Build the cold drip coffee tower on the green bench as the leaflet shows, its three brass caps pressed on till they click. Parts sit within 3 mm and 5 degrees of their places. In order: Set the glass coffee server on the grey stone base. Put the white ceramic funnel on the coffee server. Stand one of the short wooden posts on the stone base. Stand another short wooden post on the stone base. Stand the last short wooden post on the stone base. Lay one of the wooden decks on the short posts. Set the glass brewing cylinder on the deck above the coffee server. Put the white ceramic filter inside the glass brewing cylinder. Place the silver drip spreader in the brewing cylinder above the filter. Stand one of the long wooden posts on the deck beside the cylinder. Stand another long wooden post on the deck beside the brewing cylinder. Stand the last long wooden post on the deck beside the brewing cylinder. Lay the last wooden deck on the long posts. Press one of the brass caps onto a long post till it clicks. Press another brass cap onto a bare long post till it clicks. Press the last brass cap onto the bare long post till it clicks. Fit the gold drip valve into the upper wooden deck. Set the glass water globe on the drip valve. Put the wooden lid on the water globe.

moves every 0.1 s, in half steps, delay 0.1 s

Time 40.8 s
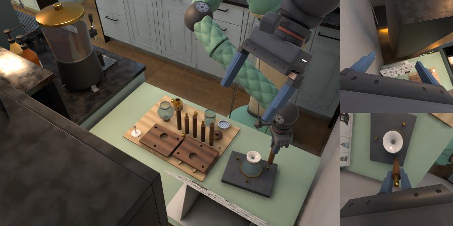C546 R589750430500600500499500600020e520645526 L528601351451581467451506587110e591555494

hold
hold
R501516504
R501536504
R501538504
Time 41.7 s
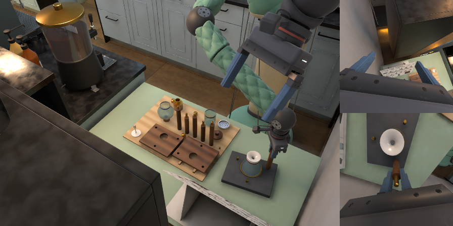C546 R589759431500600500499500600020e522651526 L528601350451581467451506587110e591555494

R501518504
R501510502
hold
hold
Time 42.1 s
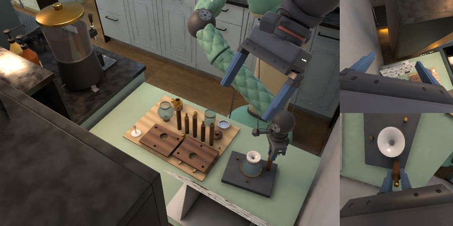C546 R589763431500600500499500600020e524653526 L528600351451581467451506587110e591555494

hold
R500498503500500500518
hold
hold
R501498504497500500500
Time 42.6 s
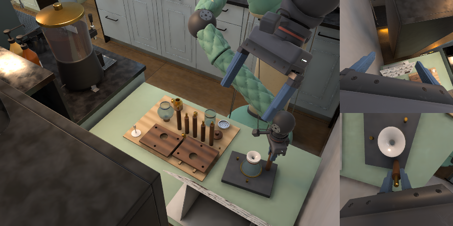C546 R589763431500600501499499600020e524653526 L528601351451581467451506587110e591555494

hold
hold
hold
R500496503
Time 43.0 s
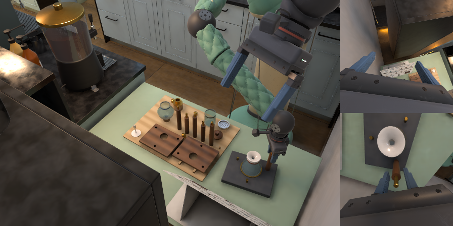C546 R589763431500600500499500600038e523653526 L528601351451581467451506587110e591555494

R500482503
R500458503
R500434503
R501420504
R485416513
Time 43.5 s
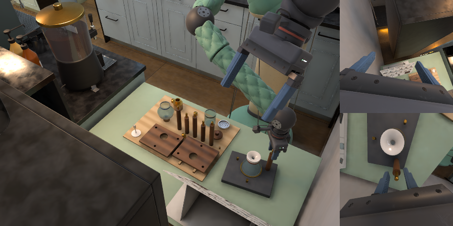C546 R589754431500600500499500600038e520646526 L528600351451581467451506587110e591555494

R462424530
R438440547
R422458559e427472542
R417476562
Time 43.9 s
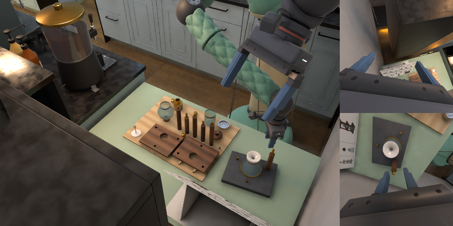C546 R581741436500600499499501600038e510638530 L528600351451581467451506587110e591555494

R415482563
R416490565
R415490563
R413490564
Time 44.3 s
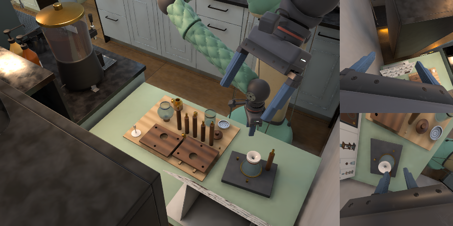C546 R561737450500600499499501600038e489632545 L528600351451581467451506587110e591554494

R415490563
R413492564e444496560
R415494563e447496563
R417498562e451502562
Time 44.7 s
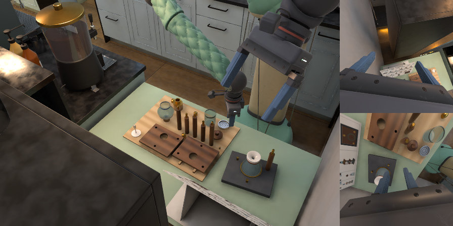C546 R543736463500600499499501600038e475628560 L528600351451581467451506587110e591554494

R421506559e458504557
R428518554e464514553
R438532547
R452542537
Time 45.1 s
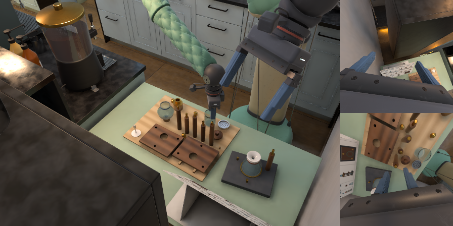C546 R528737473500600499499501600038e467627571 L527600351451581467451506587110e591555494

R474546521
R490536510
hold
hold
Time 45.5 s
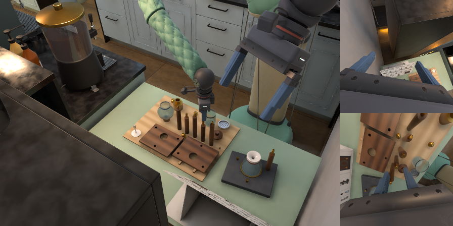C546 R521747479500600500499500600038e464632576 L527600351451581467451506587110e591555494

hold
hold
hold
R503498500
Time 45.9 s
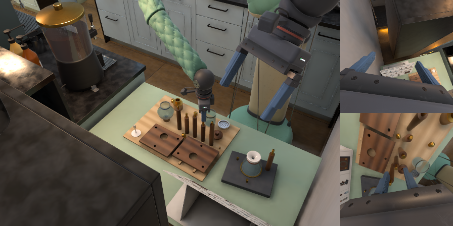C546 R521747479500600500499500600038e464633576 L527600351451581467451506587110e591555494

R504498499
R506498498
hold
hold
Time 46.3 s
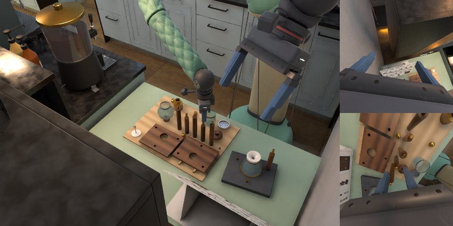C546 R521747478500600500499500600038e464633576 L527600351451581467451506587110e591555494

hold
R502516503
R500536503
R500550503
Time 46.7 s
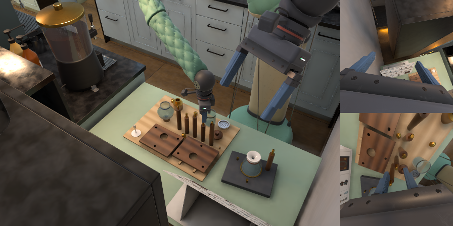C546 R521751479500600500499500600038e465635575 L527600351451581467451506587110e591555494

R501550502
R504550502e518538480
R503546500
R503540500
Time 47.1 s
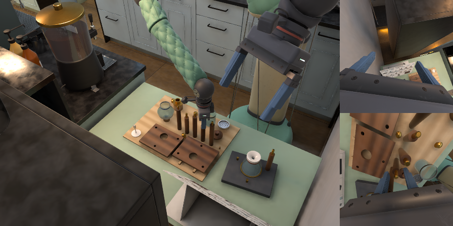C546 R521762478500600500499500600038e467641573 L527600351451581467451506587110e591555494

R504530502
R501514502
R501502502
hold
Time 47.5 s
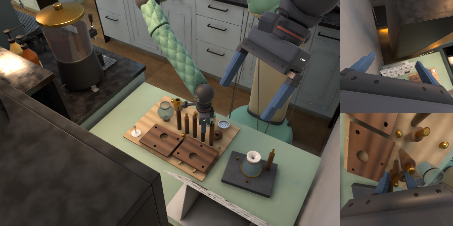C546 R521767479500600500499500600038e468644573 L527600351451581467451506587110e591555494

R503498500500500500462
hold
hold
hold
R502496503
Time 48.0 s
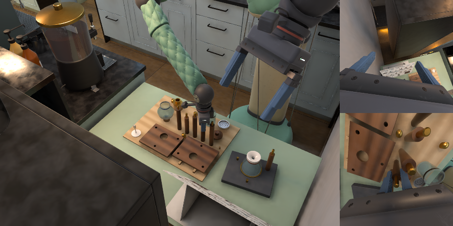C546 R521767478500600500499500600021e468644573 L527600351451581467451506587110e591555494

hold
hold
hold
R503474500
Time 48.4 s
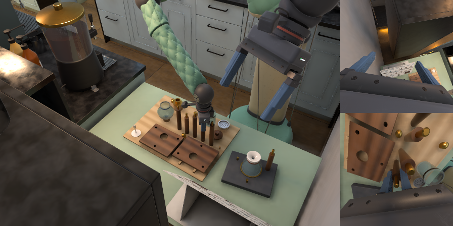C546 R521767479500600500499500600020e468644573 L527600351451581467451506587110e591555494

R502448499
R500428497
R500422490
R495420462
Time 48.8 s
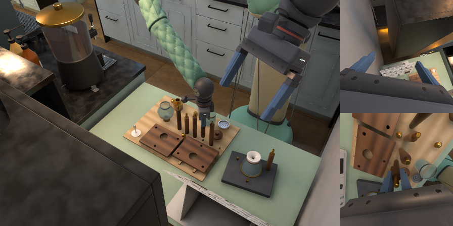C546 R521754477500600499499501600020e466637574 L527600351451581467451506587110e591555494

R494428433e524476458
R506444412
R523464405
R543474405
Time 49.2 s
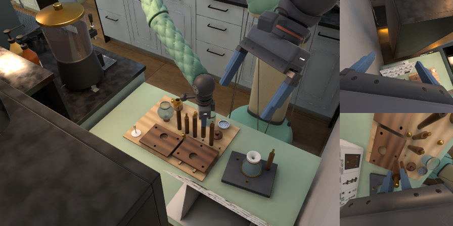C546 R521742460500600500499500600020e472632564 L527600351451581467451506587110e591555493

R559478411
R569480418
R576482424
R580488426
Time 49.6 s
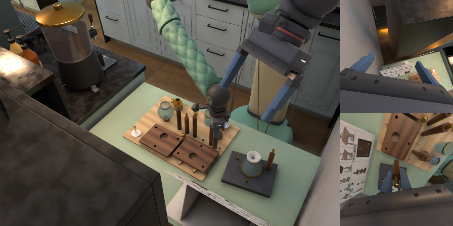C546 R535739442500600500499500600020e485634549 L527600351451581467451506587110e591555494

R580496430e592528419
R580504430
R578512430
R574526432
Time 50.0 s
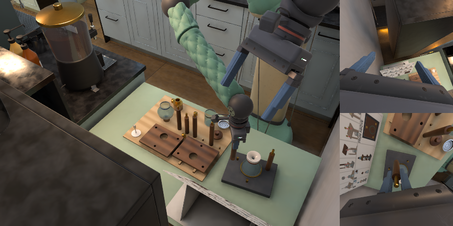C546 R552740426500600501499499600020e503638535 L528601351451581467451506587110e591554494

R566534438
R549542458
R525540477
R508524494
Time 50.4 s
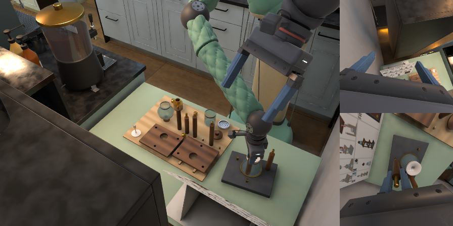C546 R563749416500600500499500600020e519646527 L528601350451581467451505587110e591554494

hold
hold
hold
hold
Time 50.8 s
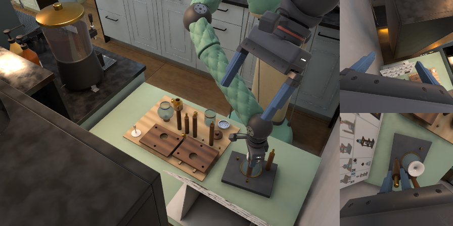C546 R563750416500600500499500600020e519647526 L527600351451581467451506587110e591554494

hold
R500498503
R498496504
hold
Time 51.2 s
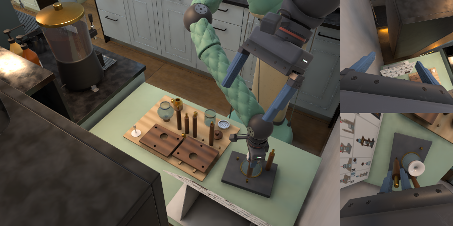C546 R563750415500600500499500600020e519647526 L528601350451581467451505587110e591554494

hold
hold
hold
R501518504
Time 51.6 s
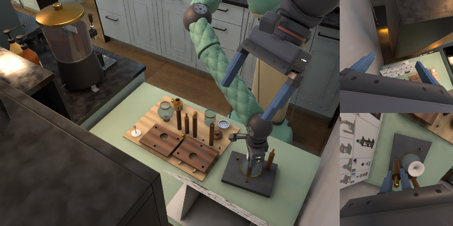C546 R563750416500600500499500600020e519647526 L528600351451581467451506587110e591554494

R499536506
R499536506
R497524502
R500520503
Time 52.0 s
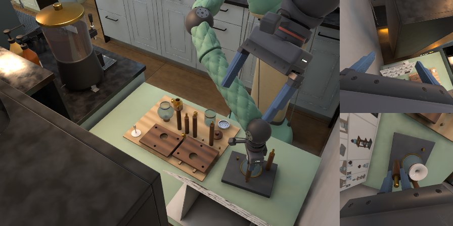C546 R563758416500600500499500600020e521652526 L528601350451581467451506587110e591554494

R500518503
R501516504
R501518504
R501510504
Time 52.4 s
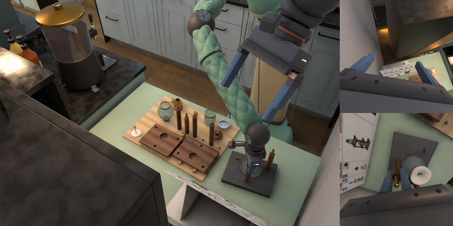C546 R563762416500600500499500600020e523655526 L528600351451581467451506587110e591554494

hold
hold
R500498503500500500518
hold
hold
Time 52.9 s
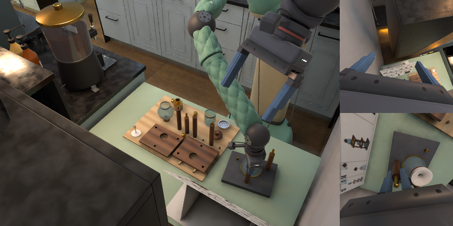C546 R563763416500600500499500600033e523656526 L528600351451581467451506587110e591554494

hold
R501492504
R501470504
R500444503
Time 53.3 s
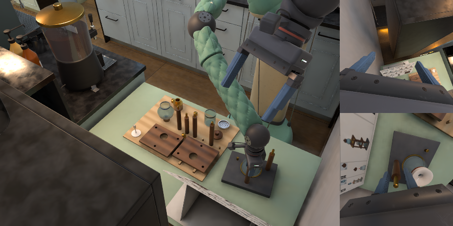C546 R563763416500600500499500600038e523656526 L528601350451581467451506587110e591554494

R500422503
R494412509
R478418531
R459432556
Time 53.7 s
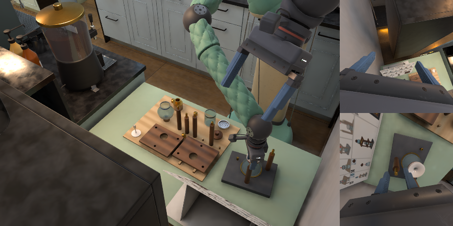C546 R562747417500600499499501600038e514643529 L528600351451581467451506587110e591554494

R443454575
R435470584e423476550
R432484588
R432488588
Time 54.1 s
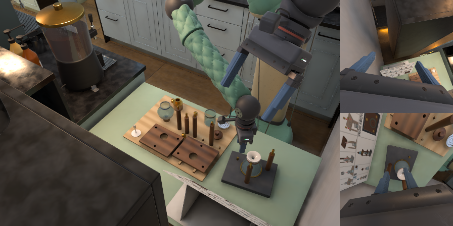C546 R552739430500600499499501600038e499636537 L527600351451581467451506587110e591554494

R434492589
R434492589
R432492588
R432490588
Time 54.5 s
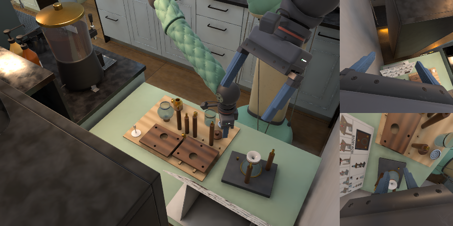C546 R536737450500600499499501600038e479630556 L528600351451581467451506587110e591555494

R434492589e448492564
R435492588
R434492587
R434498587
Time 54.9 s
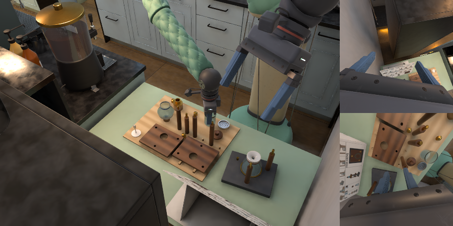C546 R521735468500600499499501600038e466626573 L527600351451581467451506587110e591554494

R438502581
R441510576
R448526569e476516552
R459538559e484522539
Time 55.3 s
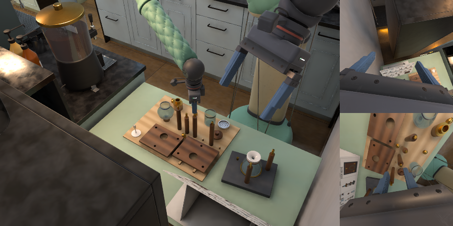C546 R509736483500600499499501600038e458626587 L527600351451581467451506587110e591554494

R472546540e494532516
R488544521
R499528508
hold
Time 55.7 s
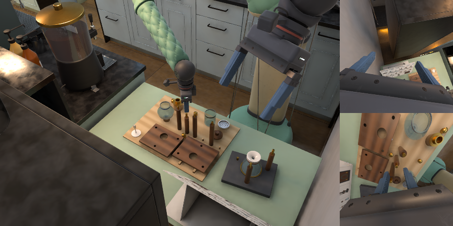C546 R502746492500600500499500600038e455629594 L527600351451581467451506587110e591554493

hold
hold
hold
hold
